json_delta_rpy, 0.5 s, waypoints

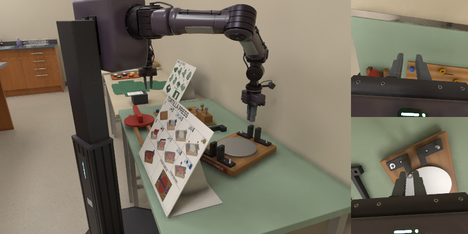R 444 -436 958, 0 0 -100, -41 -91 0, 14. L 464 318 970, 0 0 -100, 91 -42 0, 25. Base. Camera -546 -966 1396, 65 67 -37, 71 -70 -2

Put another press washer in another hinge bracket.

{"right": {"position": {"x": -1.4, "y": -83.6, "z": -40.7}, "rotation": {"roll": -0.2, "pitch": 0.1, "yaw": -7.7}, "grip": 0.09}, "left": {"position": {"x": 0.5, "y": -0.4, "z": 0.5}, "rotation": {"roll": 0.0, "pitch": -0.1, "yaw": 0.0}}, "base": {"forward": 0.0, "left": 0.1, "turn_left": 0.0}}
